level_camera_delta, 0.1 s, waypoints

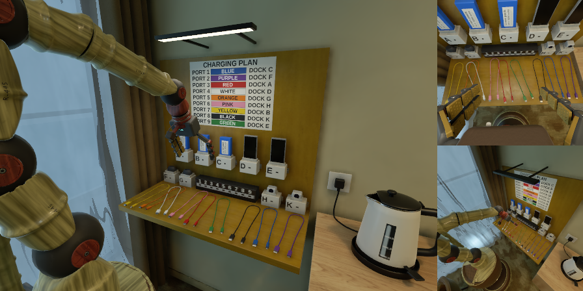R -88 261 802, 20 89 40, 89 0 -45, 132. Base. Camera 552, 0 26 97, 100 0 0

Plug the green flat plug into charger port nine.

R505500520495500503500 B500499500
